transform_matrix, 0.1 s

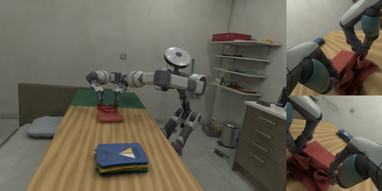R 791 -278 93, 9 26 -96, 28 92 28, 0, tips 20 51 153, 33 65 155, 6 65 154. L 673 -218 91, 26 11 -96, -77 -57 -28, 0, tips 21 -49 153, 30 -64 155, 6 -61 154. Base. Camera 1723 971 551, -74 -64 -22, -67 74 11
right matrix: -0.955 0.283 0.089 0.791 0.297 0.919 0.261 -0.278 -0.008 0.275 -0.961 0.093; gripper: 0.000; thumb: 0.020 0.051 0.153; index: 0.033 0.065 0.155; middle: 0.006 0.065 0.154
left matrix: 0.580 -0.773 0.259 0.673 -0.813 -0.572 0.112 -0.218 0.061 -0.275 -0.959 0.091; gripper: 0.000; thumb: 0.021 -0.049 0.153; index: 0.030 -0.064 0.155; middle: 0.006 -0.061 0.154
base: 0.000 0.000 0.000

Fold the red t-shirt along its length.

right matrix: -0.955 0.283 0.091 0.787 0.297 0.916 0.270 -0.285 -0.006 0.285 -0.958 0.076; thumb: 0.025 0.087 0.136; index: 0.029 0.043 0.144; middle: 0.007 0.053 0.149
left matrix: 0.579 -0.770 0.266 0.670 -0.812 -0.572 0.114 -0.225 0.065 -0.282 -0.957 0.073; thumb: 0.026 -0.085 0.137; index: 0.028 -0.037 0.142; middle: 0.007 -0.052 0.149
